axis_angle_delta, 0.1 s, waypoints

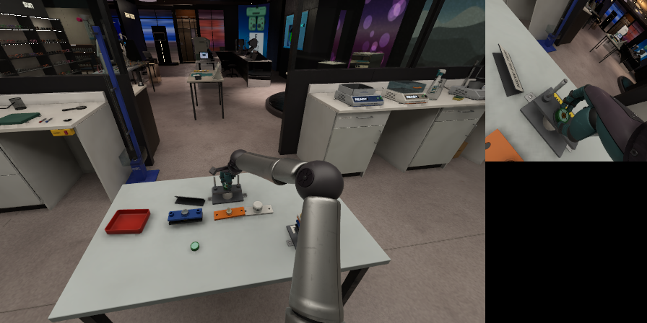R 732 17 76, 0 0 -100, 98 21 0, 25, tips 15 28 124, 25 67 125, 6 69 126, -10 40 59, -21 39 53. Base. Camera 29 130 673, 81 -22 -54, -26 -97 0

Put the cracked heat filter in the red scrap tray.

position: 0.0 0.0 1.3; rotation: 0.44 -0.27 -0.86 0.1; gripper: 0.9; thumb: 0.2 1.7 -0.5; index: -0.2 -1.1 -0.3; middle: -0.1 -1.1 -0.4; ring: 0.0 0.1 -0.1; little: 0.0 0.0 0.0
base: 0.0 0.0 0.0
